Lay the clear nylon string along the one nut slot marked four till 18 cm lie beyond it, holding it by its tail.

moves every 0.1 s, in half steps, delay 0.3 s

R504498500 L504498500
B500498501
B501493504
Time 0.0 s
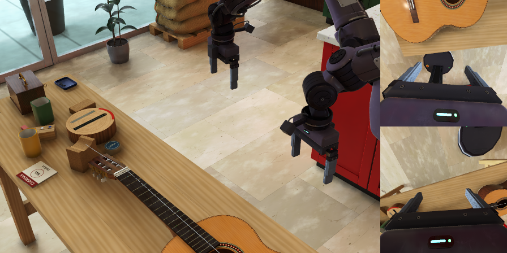C535 R519686573500600500545500411110e592602592 L565694471500600500456500590110e629588436

L502500500 B503486508
B505480512
R498502502 L498500502 B506473515
B508467518
B509462522
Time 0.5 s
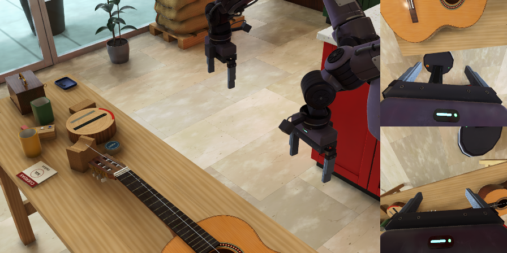C535 R517686573500600500546500411110e588602594 L565694472500600500454500589110e628588438

B510458525
B511455527
B512451528
B512448530
B513447531
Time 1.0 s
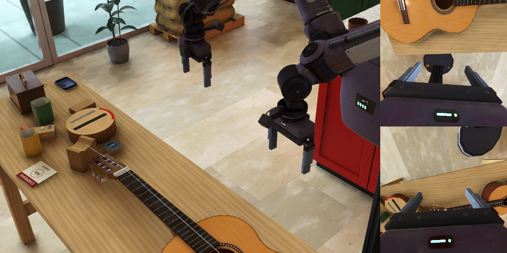C535 R496686578500600500554500416110e568602603 L552694482500600500447500585110e620588451

B513446532
B513446531
B513447531
B513449530
B512451529
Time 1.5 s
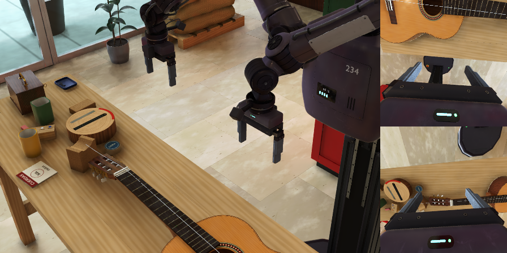C535 R467687581500600500563500423110e537602614 L535694492500600500437500578110e606588469

B511454527
B509458524
B508463521
B507469519
B506475515
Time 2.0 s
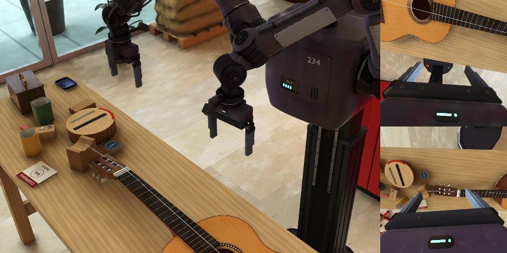C535 R440687580500600500572500430110e505602622 L517694500500600500429500570110e591588485

B505480511
B503487508
B501493504
hold
hold
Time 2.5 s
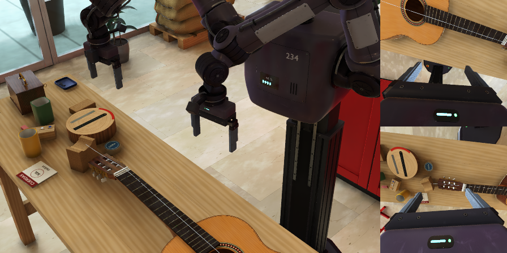C535 R426686579500600500576500435110e487602624 L508694503500600500425500566110e581588494

hold
hold
hold
hold
hold
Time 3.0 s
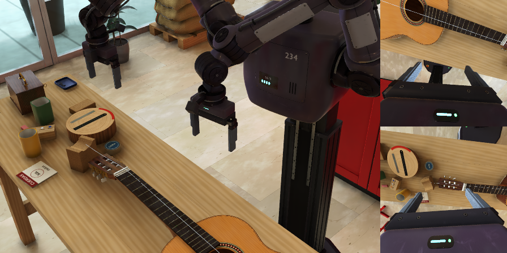C535 R426686579500600500576500435110e485602625 L508694503500600500424500566110e580588495

hold
hold
R502500500500498500467
R498508500500490502500
R494518500500482502500
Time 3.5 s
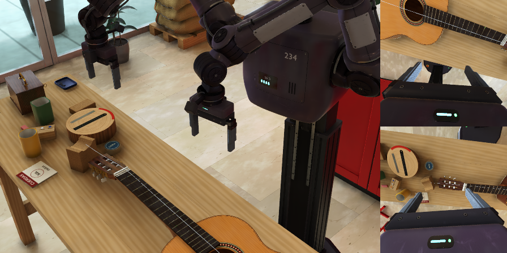C535 R425686579500600500576500435110e485602625 L507694503500600500424500566110e580588495

R490528502500474504500
R486532502500466506500
R486534500500464506500
R488536500500464506500
R490536500500464506500
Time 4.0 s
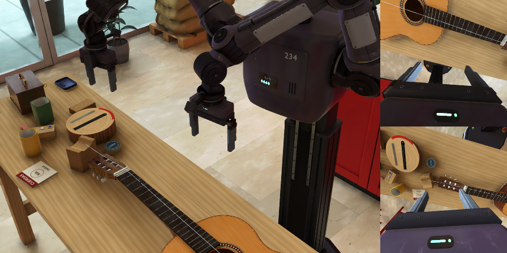C535 R423692579498600500586502448077e483603624 L507694503500600500424500566110e580588495

R490534500500466506500
R488536500500466506500
R490536498500464506500
R492536500500464506500e486506492
R492536500500464506500e486506490
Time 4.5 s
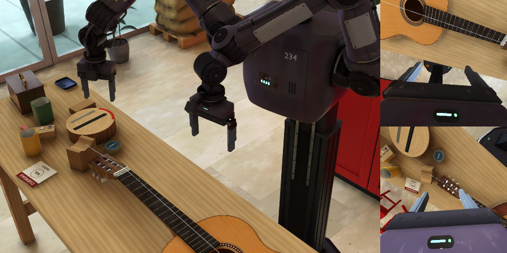C535 R419702579493600499598506481077e480605624 L507694503500600500424500566110e580588495

R492536498500464506500
R492536498500466504500
R492536500498466506500
R494538500498464506500
R494536500500464506500
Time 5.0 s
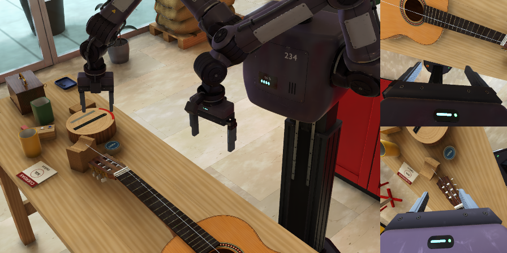C535 R415713578490599496598511516077e477608623 L507694503500600500424500566110e580588495

R494536500500466506500
R494534498500466506500
R496532498500468504500
R498524500500476504500
R500516500500484504500
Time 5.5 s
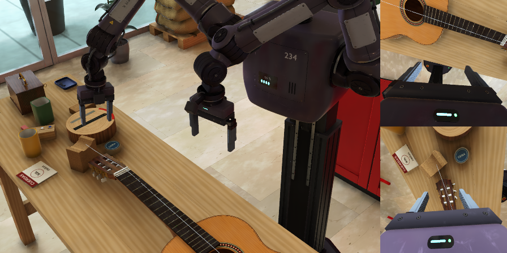C535 R413723578487599492588515545077e473611622 L507694503500600500424500566110e580588495

hold
hold
hold
hold
hold
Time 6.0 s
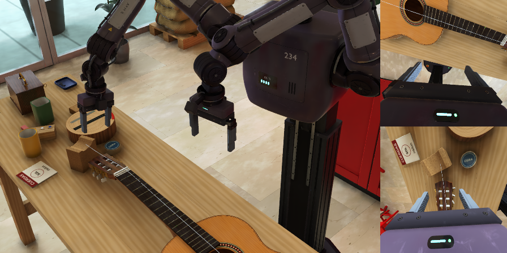C535 R411729578486598489577517562077e470614621 L507694503500600500424500566110e580588495

R504496502
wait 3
R500502506500498500460
R494510510500498500460e490506492
R490518512500500500460
R490522512
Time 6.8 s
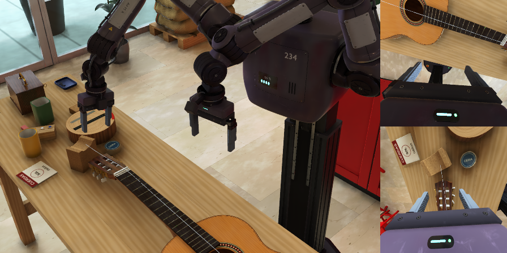C535 R412729578486598489577517561077e470614622 L507694503500600500424500566110e580588495

R490528508500500500460
R490530506500500500460
R494534504
R496538500
R498540498
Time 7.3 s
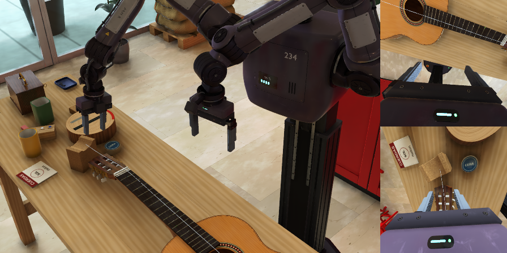C535 R408735580487599489577517562044e467617621 L507694503500600500424500566110e580588495

R498538496
R498536496
R498534496
R498528496
R500520498
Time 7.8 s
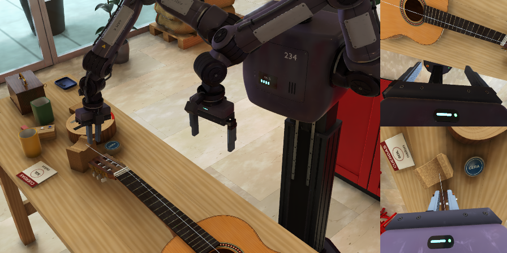C535 R406746580487599490577517562019e462626620 L507694503500600500424500566110e580588495

R502510498
hold
hold
R504496502500500502481
hold
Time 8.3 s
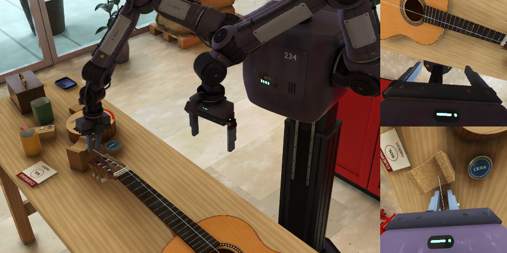C535 R405754579487599490577517562019e459632619 L507694503500600500424500566110e580588495

hold
hold
hold
hold
hold
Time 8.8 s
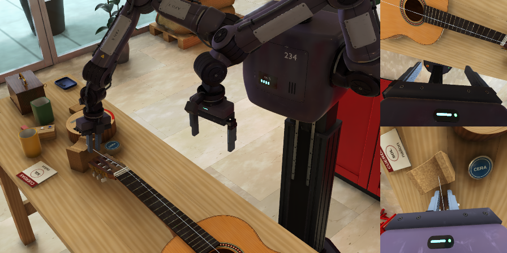C535 R405754579486598490577517562019e459632619 L507694503500600500424500566110e580588495

hold
R502492502
R500484504
R500470504
R502462504e508476496
R500462502e508476494
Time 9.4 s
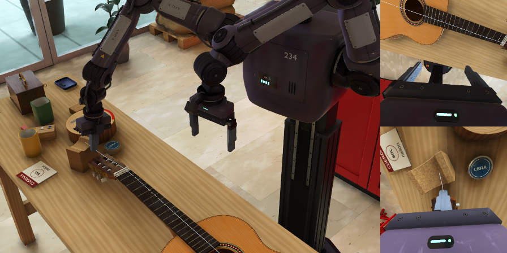C535 R405753580486598490577517562000e460632619 L507694503500600500424500566110e580588495

R500468500e504484494
R498476496
R496488496
R496498498
R498502498
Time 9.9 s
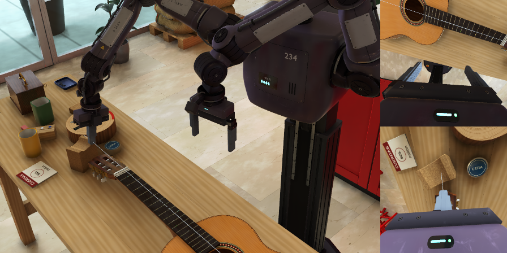C535 R404745580486598489576518562000e462626619 L507694503500600500424500566110e580588495

hold
hold
hold
R500506500
R498514498
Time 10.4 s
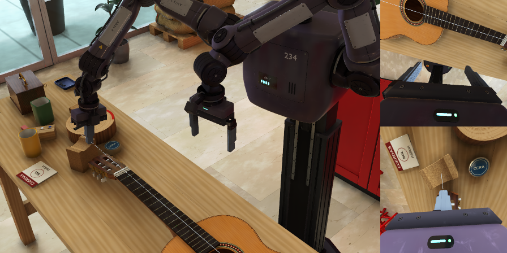C535 R403744579486599490577517562000e462626618 L507694503500600500424500566110e580588495

R500516498
R502514500
R502508502
R502502500
R500500498
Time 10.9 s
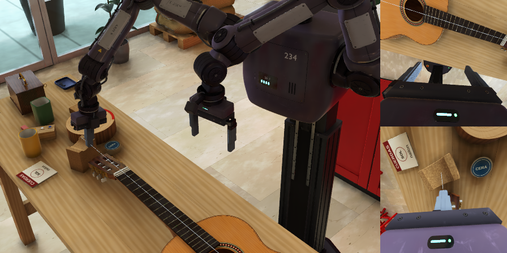C535 R402748578486599489577517562000e460628618 L507694503500600500424500566110e580588495

R496498496
R496498496
R498498496
R500496498
hold
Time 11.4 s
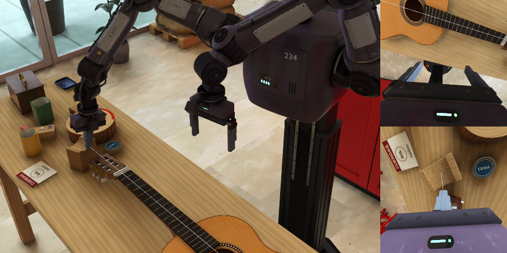C535 R401749577486598489577517562000e459629617 L507694503500600500424500566110e580588495

R506496506
R510498508
hold
hold
R504498502
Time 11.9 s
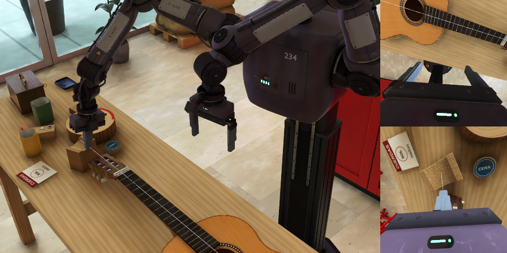C535 R401749577486598490577517562000e459629616 L507694503500600500424500566110e580588495

hold
R504496502500500500519
hold
hold
hold
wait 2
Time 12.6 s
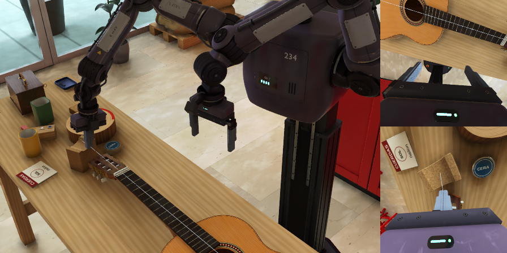C535 R402749578486599489577517562006e459629617 L507694503500600500424500566110e580588495

R504492500
R506470502
R506442504
R508414504
R512398506500500500540e536440506
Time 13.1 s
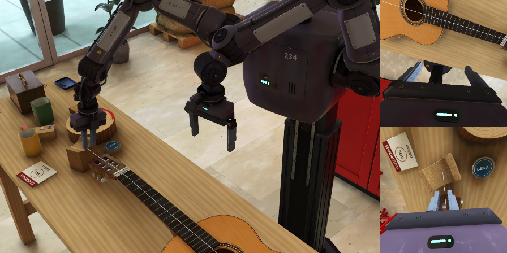C535 R402748578486599490577517562019e460629617 L507694503500600500424500566110e580588495

R512394506500500500540e538440502
R510402506500500500540e536450502
R506426504500500498540
R506452504500500498535
R504474502
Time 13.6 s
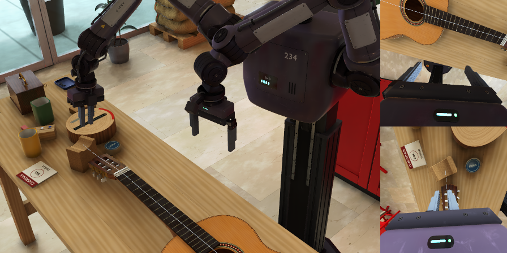C535 R404725579486598489577518562019e469615620 L507694503500600500424500566110e580588495

hold
hold
hold
hold
hold
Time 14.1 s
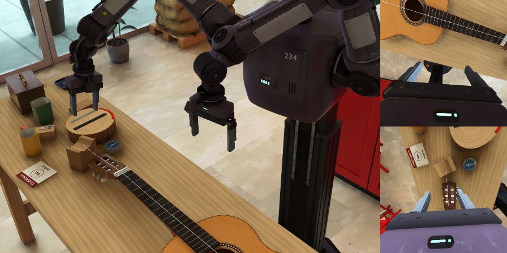C535 R404714580487598489577517562067e474609621 L507694503500600500424500566110e580588495

hold
hold
hold
hold
hold
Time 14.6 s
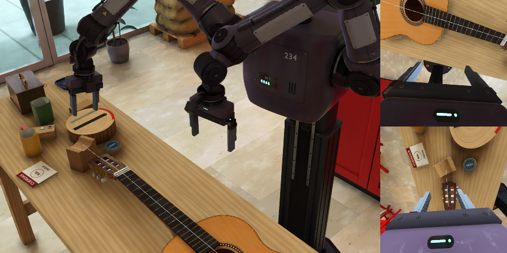C535 R404714580487599489577517562067e474609621 L507694503500600500424500566110e580588495

hold
hold
hold
hold
hold
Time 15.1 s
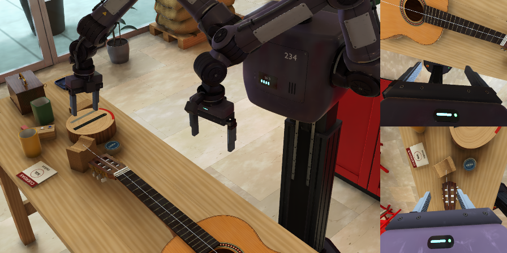C535 R404714580487599489577517562067e474609621 L507694503500600500424500566110e580588495

done
